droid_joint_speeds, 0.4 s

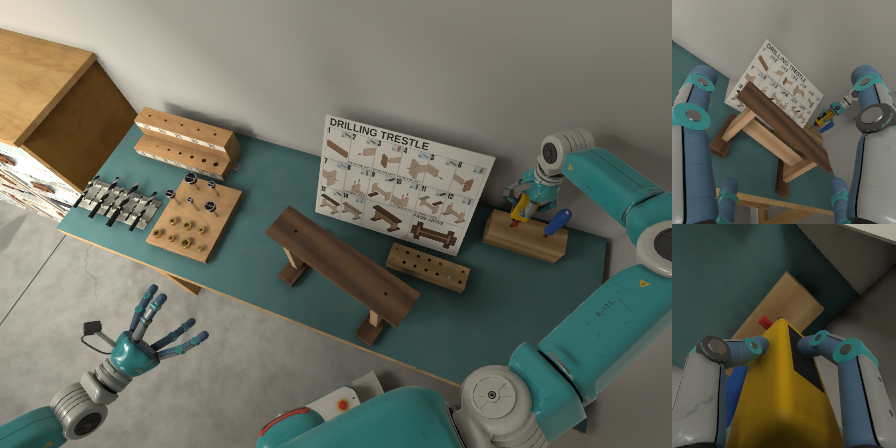R joints 58 100 -83 78 -71 68 -142, 356 -665 179, -1 0 -100, 65 -76 -1, 35, tips 0 -25 122, 23 0 122, 0 24 122, -25 0 122. L joints 87 77 -114 129 -90 -32 -11, 419 131 309, 45 -89 -8, 5 -7 100, 126, tips 0 73 123, 73 0 123, 0 -73 123, -73 0 123. Torso joints 571. Base. Camera 116 -114 1025, 42 -13 -90, -42 -91 -7

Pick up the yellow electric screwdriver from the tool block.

[0.14, 0.11, 0.13, 0.03, -0.02, 0.28, 0.01, 0.84, 0.000, 0.010, -0.015, -0.008, 0.000, -0.025, 0.000, -0.008, -0.025, 0.008, 0.000, -0.025, 0.00, 0.00, 0.00, 0.00, 0.00, 0.00, 0.00, 0.00, 0.000, 0.000, 0.000, 0.000, 0.000, 0.000, 0.000, 0.000, 0.000, 0.000, 0.000, 0.000, 0.000, 0.000, 0.000, 0.000]
